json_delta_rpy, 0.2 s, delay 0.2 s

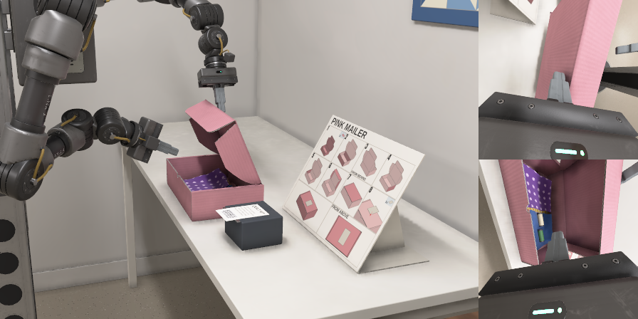R 338 -65 954, 85 25 -46, 44 13 89, 0. L 514 44 1039, -1 -42 -91, -100 3 0, 0. Base. Camera -32 -1623 1412, 33 90 -29, 94 -34 1

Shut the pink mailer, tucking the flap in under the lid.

{"left": {"position": {"x": -4.5, "y": 0.0, "z": -1.7}}}
